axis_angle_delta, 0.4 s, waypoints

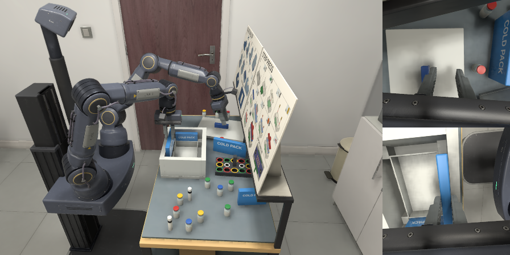R 387 -1 140, 0 0 -100, -100 -1 0, 17. L 640 204 105, 30 -10 -95, -32 -95 0, 34. Base. Camera 559 -954 774, -7 85 -52, 100 7 -2

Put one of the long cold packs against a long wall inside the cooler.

right position: 0.0 0.0 -1.8; gripper: 0.0
left position: 0.0 0.0 0.0
base: 0.0 0.0 0.0
